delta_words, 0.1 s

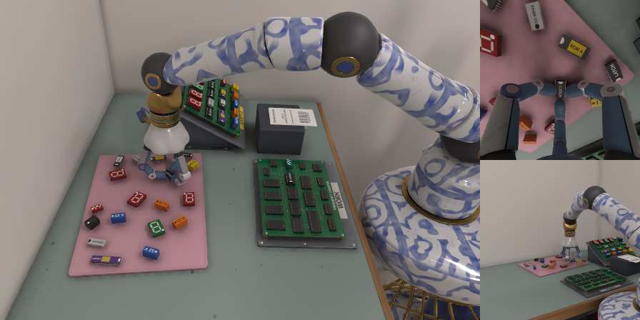R -124 583 649, 0 100 -1, 97 0 24, 19, tips 0 -16 134, 14 10 132, -17 10 133. Base. Camera 594, 4 63 78, 100 -6 0

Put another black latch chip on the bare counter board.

R up 1 close 15t500502498i498497499m500500500 B500500500
